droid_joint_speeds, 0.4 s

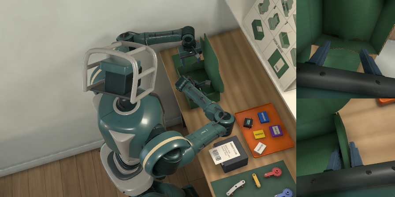R joints 68 -7 -98 83 39 -95 112, 443 88 35, 52 -18 -84, -31 -95 1, 19. L joints 59 51 -61 91 70 -94 -75, 490 305 80, 0 1 -100, -94 34 0, 68. Torso joints 398. Base. Camera -161 -821 1591, 19 57 -80, 85 -50 -16

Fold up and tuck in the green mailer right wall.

[0.00, 0.02, 0.00, 0.03, 0.00, 0.00, 0.00, 0.86, 0.04, -0.01, 0.01, 0.00, 0.01, -0.05, 0.00, 0.27, 0.004, 0.000, 0.000, 0.000]
